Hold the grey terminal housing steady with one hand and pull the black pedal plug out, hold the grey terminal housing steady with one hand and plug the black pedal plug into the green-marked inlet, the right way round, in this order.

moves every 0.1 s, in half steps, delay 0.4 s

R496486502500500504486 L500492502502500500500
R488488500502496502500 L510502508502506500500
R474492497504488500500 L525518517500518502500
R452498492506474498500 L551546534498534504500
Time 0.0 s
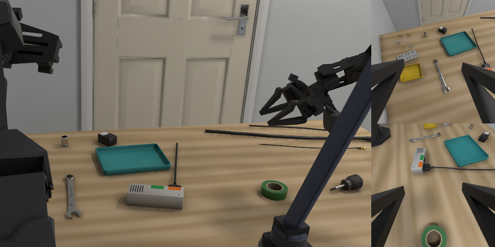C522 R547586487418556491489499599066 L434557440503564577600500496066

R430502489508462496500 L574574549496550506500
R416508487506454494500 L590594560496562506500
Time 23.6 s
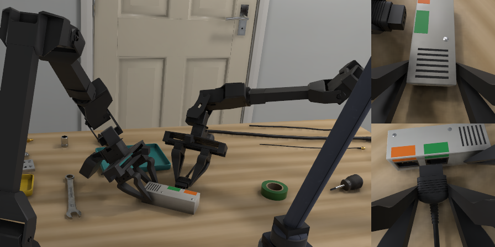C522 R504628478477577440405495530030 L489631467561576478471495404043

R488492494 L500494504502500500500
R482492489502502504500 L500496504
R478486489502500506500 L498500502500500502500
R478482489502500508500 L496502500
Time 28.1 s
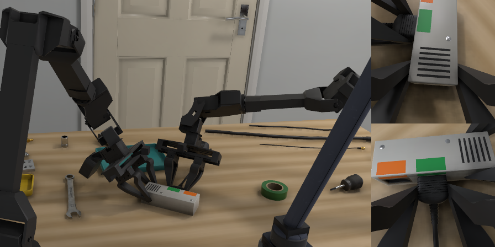C522 R501630471476577441405495531030 L488631467561576478471495404042

R499462380494480508500 L493496526502488500500
R495460418496486508500 L493498518502492502500
R491462466498494508500 L496500508502496502500
R490464512500502508500 L496504498500502502500
R489466538502506508500 L498506492500504502500
R490466554502508508500 L498506490500506502500
R490466558
R490466554
R489466530500504508500 L500498498502504500500
R488464508500500508500 L502490506504500498500
R488464502 L502488508
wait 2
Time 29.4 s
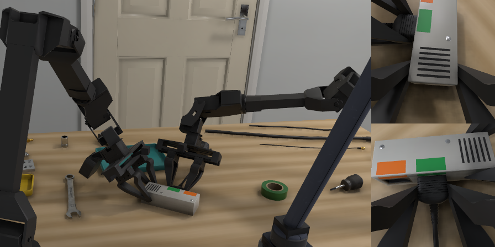C522 R501630471476577441405495531030 L488631467561576478472495404042

R488466500500500508513 L500488508504500500514
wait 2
L502488508
hold
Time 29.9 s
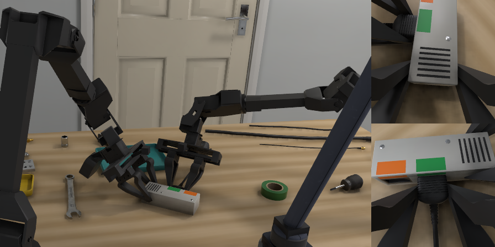C522 R501630471477577441405495531030 L489631467561576478472495404042

hold
R490458504500500508509 L500480510504500498509
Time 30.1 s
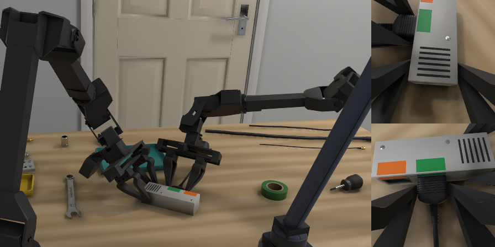C522 R501630472477577441405495531041 L488631467561576478471495404053

R494448510500500506500 L498468510
R499430518 L492446512
R505408530 L487422514504498498500
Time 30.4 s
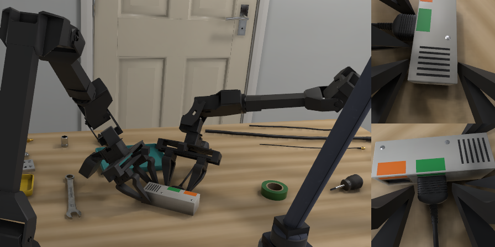C522 R501630472476577441405495531043 L488631467560576478471495404056

R515380537502502508500 L483396513
R523358539 L482382507
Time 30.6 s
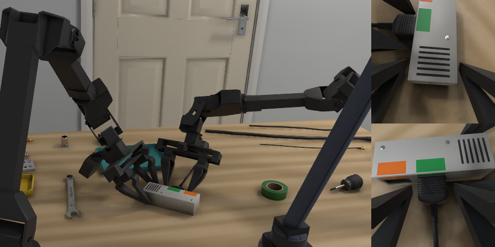C522 R501630471477577441405495531051 L488631467560576477471494404064

R533352535 L482374503
R539360530 L484376501
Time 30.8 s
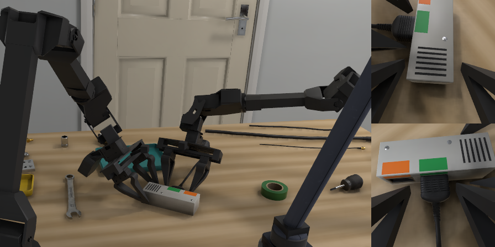C522 R502629472478577440405497530052 L488629467560576476471493404065

R535378521 L486394501
R527398515 L490416504
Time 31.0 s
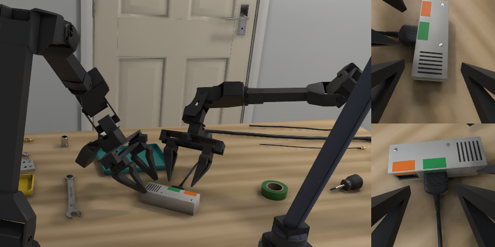C522 R503623475478577440405497531052 L486622467561576476472492404065

R516424509 L494442506
L496460506
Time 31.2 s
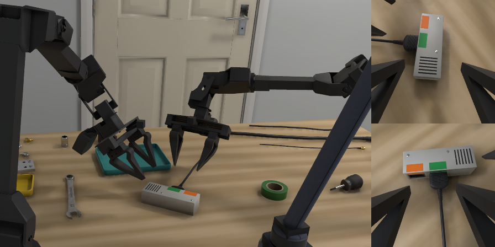C522 R506614478477577440405496531052 L485614467561576476472492404065

R504454502502500506500
hold
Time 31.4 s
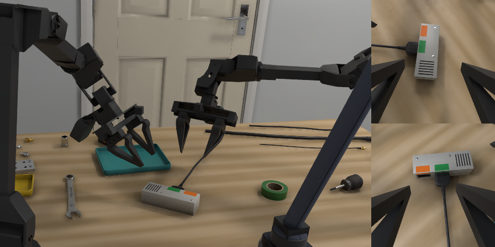C522 R509607480477577440405496531052 L484607466561576476472493404065

hold
hold
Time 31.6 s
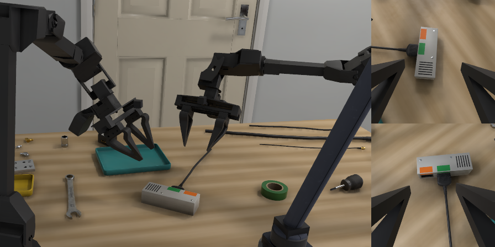C522 R510605480477577440405496531052 L483605466561576476472493404065

hold
hold
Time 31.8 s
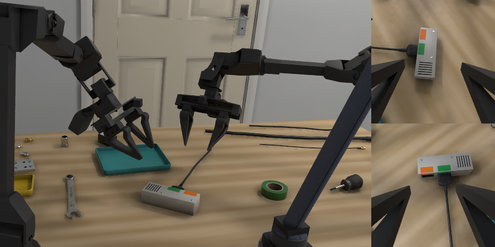C522 R510605480478577440405497531052 L483604466561576476472493404065

hold
hold
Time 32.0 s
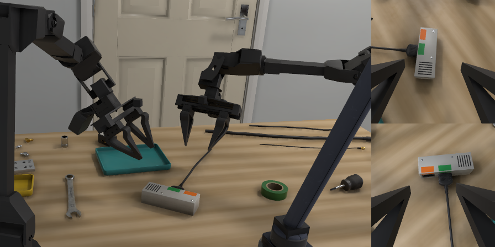C522 R511605480478577440405497531052 L483604466561576476472493404065

hold
hold
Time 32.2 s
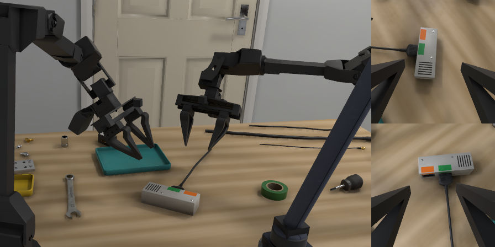C522 R511605480478577440405497531052 L483604466561576476472493404065

hold
hold
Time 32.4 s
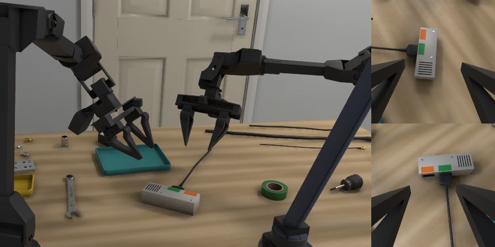C522 R511605480478577440405497531052 L483604466561576476472493404065

hold
hold
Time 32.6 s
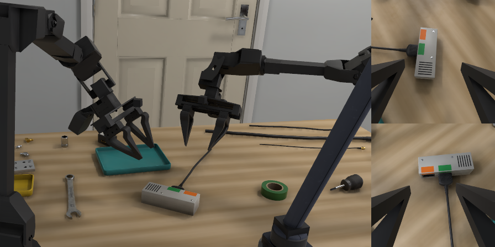C522 R511605480478577440405497531052 L483604466561576476472493404065

done
